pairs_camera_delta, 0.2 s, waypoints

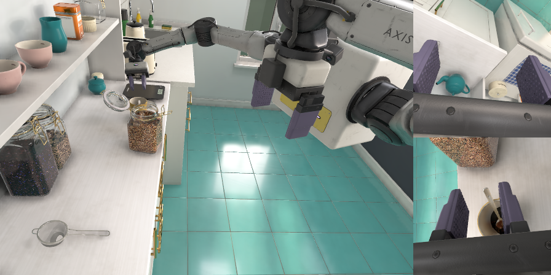R -297 -223 1117, 11 96 -27, -99 9 -8, 39. L 123 -41 442, -11 81 58, 39 57 -72, 94. Base. Camera 673, 11 -81 -58

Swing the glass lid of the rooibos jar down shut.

R: position x=+5 y=+0 z=-22 rotation rx=-4.4 ry=+18.0 rz=-0.7 grip=+2 | L: position x=+0 y=+0 z=+0
